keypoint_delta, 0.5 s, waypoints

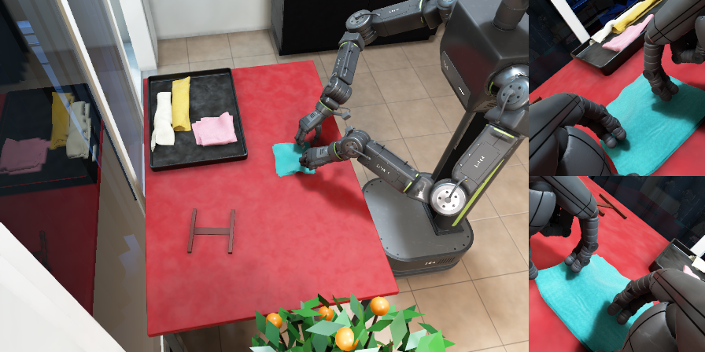R 161 1128 969, -2 98 -20, -91 -10 -39, 35, tips 13 16 104, 20 64 105, 5 63 105, -8 34 55, -18 33 50. L 169 1127 878, -8 98 18, 99 10 -7, 34, tips 13 -17 104, 20 -64 105, 5 -64 105, -9 -34 55, -18 -33 49. Base. Camera 1161, 1 81 59, 100 -1 0

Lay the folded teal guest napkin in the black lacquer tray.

R498520498507500504499501500t500499500i500500500m500499500l499500500 L497519500506501500497501501t500501500i500500500m500500500r501500500l500500501
